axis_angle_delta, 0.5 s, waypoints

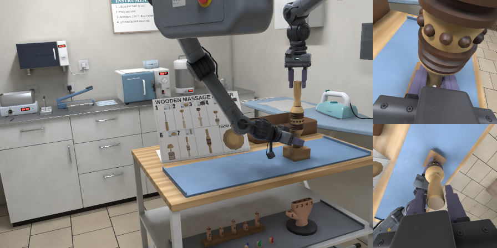R 527 29 321, 0 0 -100, 31 -95 0, 39. L 532 26 78, 86 -29 -41, -32 -95 0, 29. Base. Camera -745 -661 536, 66 71 -25, 72 -69 -6

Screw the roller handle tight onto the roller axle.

right position: 0.0 0.0 0.0; rotation: 0.00 0.00 1.00 63.0
left position: 0.0 0.0 0.0; rotation: -0.03 0.99 -0.14 0.1; gripper: 0.1
base: 0.0 0.0 0.0
